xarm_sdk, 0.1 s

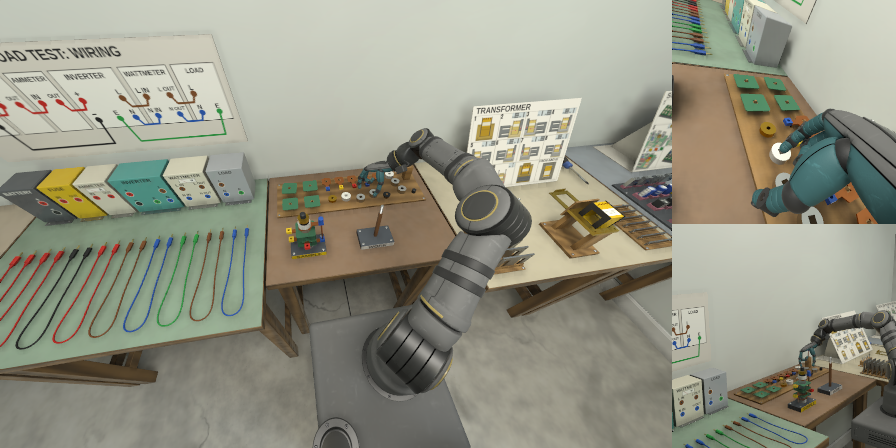R 538 -54 96, -25 28 -93, 74 67 0, 31, tips 13 9 105, 13 69 105, 5 36 63. Base. Head -10 52. Camera 14 145 614, 61 -11 -79, -17 -99 0
arm.set_servo_cartesian([537.7, -53.7, 95.6, 179.8, -21.8, 132.2])
arm.set_gripper_position(324)
arm.move_thumb(12.9, 9.4, 104.6)
arm.move_index(13.1, 68.9, 105.3)
arm.move_middle(5.2, 36.4, 62.8)
base.move(0.0, 0.0, 0.0)
head.move(-9.9, 52.1)

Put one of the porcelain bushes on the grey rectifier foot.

arm.set_servo_cartesian([585.0, -23.0, 65.4, 179.9, -22.7, 134.4])
arm.move_thumb(12.9, 9.6, 104.6)
arm.move_middle(6.0, 36.4, 62.3)
base.move(-0.2, 0.0, 0.0)
